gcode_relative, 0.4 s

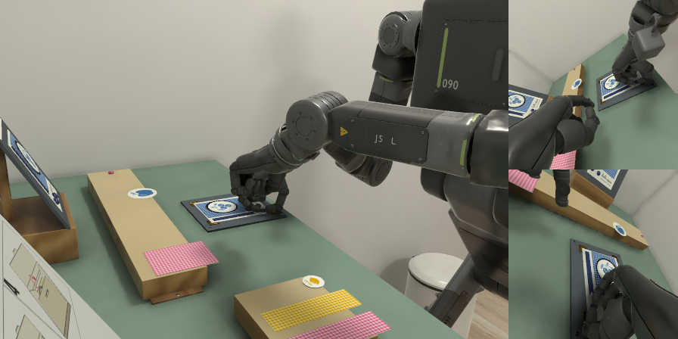R 362 -231 2, 0 0 -100, 86 -50 0, 3, tips 18 33 106, 19 58 108, 7 43 69, -10 41 61, -21 40 55. L 458 -77 90, 3 -12 -99, -25 96 -12, 0, tips 33 -78 95, 29 -110 121, 5 -41 64, -10 -38 59, -22 -38 55. Base. Camera 810 545 402, -46 -83 -32, -88 47 4

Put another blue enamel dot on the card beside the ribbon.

T1 G91 G1 X0.0 Y0.0 Z0.0 A0.0 B0.0 C0.0 S14.9
T1 M100 (thumb) 0.1 -6.3 0.7
T1 M100 (index) -1.1 8.5 -0.4
T1 M100 (middle) 0.0 0.0 4.1
T1 M100 (ring) 0.1 -0.2 2.0
T1 M100 (little) -0.3 0.0 2.1
T2 G91 G1 X-0.3 Y0.0 Z0.2
